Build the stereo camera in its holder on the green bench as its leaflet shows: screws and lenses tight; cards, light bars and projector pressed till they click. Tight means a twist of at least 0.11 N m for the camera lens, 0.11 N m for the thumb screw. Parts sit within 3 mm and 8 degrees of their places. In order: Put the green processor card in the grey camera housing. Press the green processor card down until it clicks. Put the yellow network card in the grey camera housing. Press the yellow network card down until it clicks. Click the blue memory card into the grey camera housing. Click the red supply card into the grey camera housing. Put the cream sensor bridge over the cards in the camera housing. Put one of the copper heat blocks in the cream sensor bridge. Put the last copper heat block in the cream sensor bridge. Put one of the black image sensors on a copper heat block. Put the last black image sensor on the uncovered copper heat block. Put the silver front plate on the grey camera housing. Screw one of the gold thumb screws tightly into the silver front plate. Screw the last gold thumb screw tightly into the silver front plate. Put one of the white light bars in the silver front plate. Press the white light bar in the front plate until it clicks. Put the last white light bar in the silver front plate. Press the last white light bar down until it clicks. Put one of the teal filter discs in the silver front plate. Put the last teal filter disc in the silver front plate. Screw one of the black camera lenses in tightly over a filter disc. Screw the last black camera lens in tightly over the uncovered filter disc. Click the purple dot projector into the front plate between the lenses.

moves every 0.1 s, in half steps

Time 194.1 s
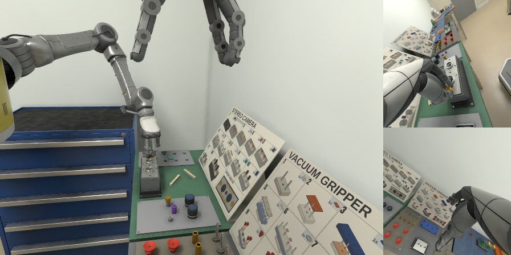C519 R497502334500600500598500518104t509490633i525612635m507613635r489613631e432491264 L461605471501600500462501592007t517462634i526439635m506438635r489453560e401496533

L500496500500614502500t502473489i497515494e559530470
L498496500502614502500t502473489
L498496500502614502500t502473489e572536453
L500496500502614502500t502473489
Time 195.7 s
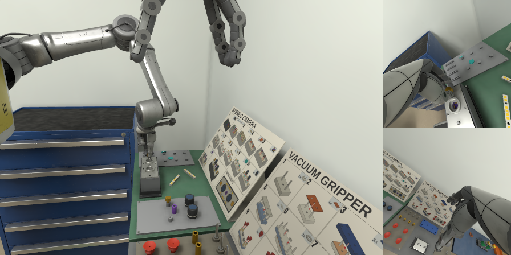C519 R498503333500600500598500518104t509490633i525612635m507613635r489613631e432491264 L461605470500600500532499405007t516462634i527440635m506438635r489453560e437491492

L498498502502546500500t501472488e498496502
Lt501472488
Lt501472488
L498496502500500500500t501472488
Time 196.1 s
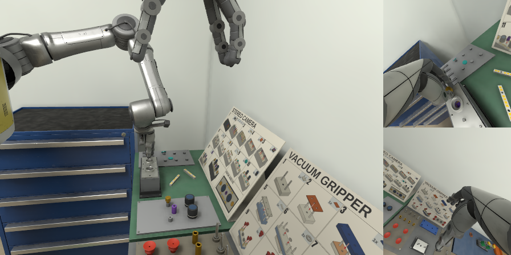C519 R498502334500600500598500518104t509490633i525612635m507613635r489613631e432491264 L461605470500600500511500401007t516462634i527440635m506438635r489453560e437491493

Lt501472488
Lt501475490i496512495m500511495
Lt500488496i498505498m500505498
Lt500500499i501500500m499500500
Lt500501500i501500500m500499500
Li500499500
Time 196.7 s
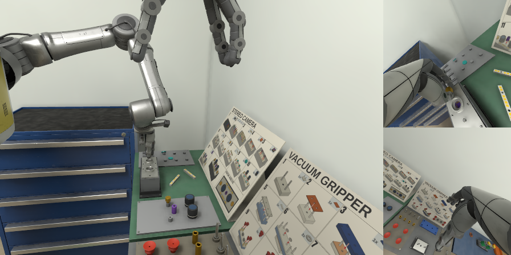C519 R498502334500600500598500518104t509490633i525612635m507613635r489613631e432491264 L461605471500600500511501401010t516465634i527439635m506437635r489453560e437490493

Lm500499500
Lt500501500i500498500m500498500
Lt499504500i500493500m500494500r500501502
Lt499506500i499492500m500493500r500502505
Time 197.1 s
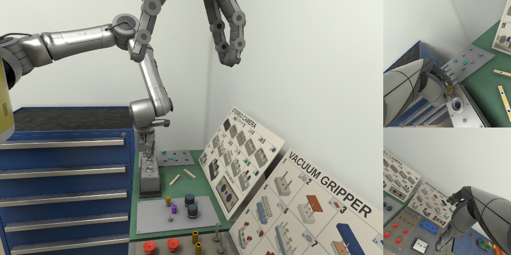C519 R498502334500600500598500518104t509490633i525612635m507613635r489613631e432491264 L461605471500600500511500401016t516466634i527434635m506432635r489454561e437490493

Lt499506500i499494500m500496500r500503507
Lt499505500r500502507
L496500502500482500500t500499500r500501505
L496498502500456498500r500500503
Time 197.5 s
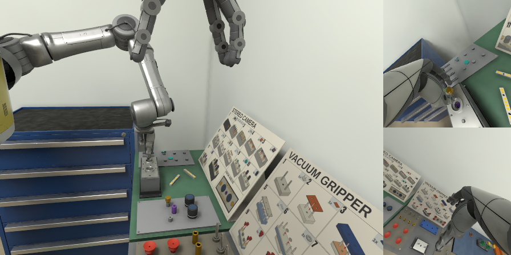C519 R497502334500600500598500518104t509490633i525612635m507613635r489613631e432491264 L461605471500600501520501402024t515470634i526430635m506430635r489457570e437491493

L498496502500426498500r500500502
L498496502498404500500
L498498504498390500500t500499500e495542528
L498496504498386500500
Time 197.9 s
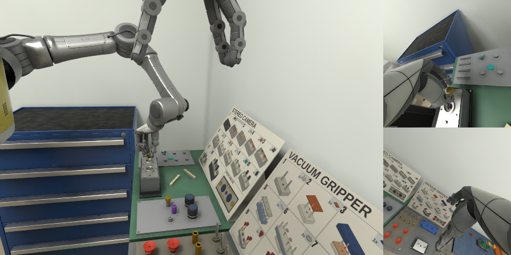C519 R498503334500600500598500518104t509490633i525612635m507613635r489613631e432491264 L461604471500600501573500432023t515469634i526430635m506430635r489457571e437498497

L498496504498386500500
L496498504498386500500
L496500502498386500500e466528555
L496500502498388498500
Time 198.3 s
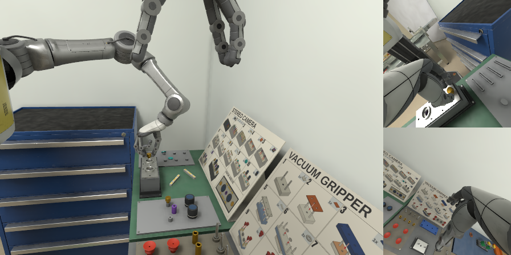C519 R498503334500600500598500518104t509490633i525612635m507613635r489613631e431491264 L461604471500600501598500518022t515468634i526430635m506430635r489457571e431504508

L498500504498386498500
L496498504498386498500
L496498504498386498500
L496498502498386498500
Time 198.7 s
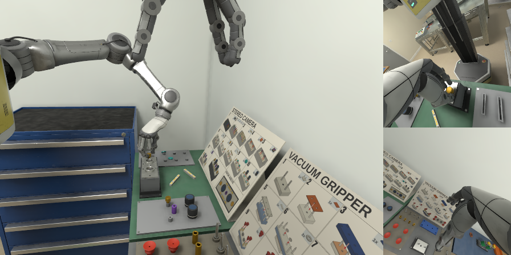C519 R497502334500600500598500518104t509490633i525612635m507613635r489613631e431491264 L461604471500600502552499585022t515468634i526430635m506430635r489457571e418506523

L496498500496386498500e422492561
L496498500496386498500
L496498500498386498500
L496498500498386498500
